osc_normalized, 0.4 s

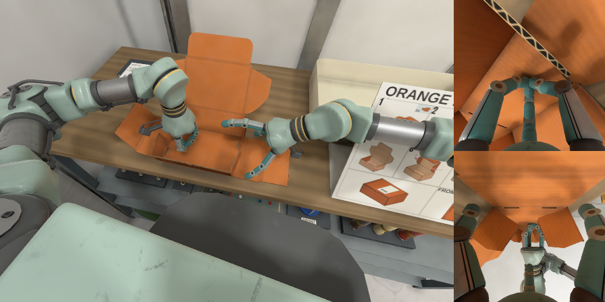R 430 86 902, -6 78 -62, -89 24 39, 142, tips 0 -89 142, 77 45 142, -78 45 142. L 405 269 854, 0 1 -100, 22 97 1, 0, tips 0 6 143, 6 -3 143, -5 -3 143. Base. Head 19 55. Camera 91 24 1364, 54 18 -82, 32 -95 0

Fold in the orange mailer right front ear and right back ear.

[-0.005, 0.036, -0.012, 0.000, 0.000, 0.000, -1.00, 0.000, -0.050, -0.046, 0.049, 0.025, -0.029, -0.049, 0.025, -0.029, 0.000, 0.000, 0.000, 0.000, 0.000, 0.000, 0.90, 0.000, 0.000, 0.000, 0.000, 0.000, 0.000, 0.000, 0.000, 0.000, 0.000, 0.000, 0.000, 0.000, 0.000]
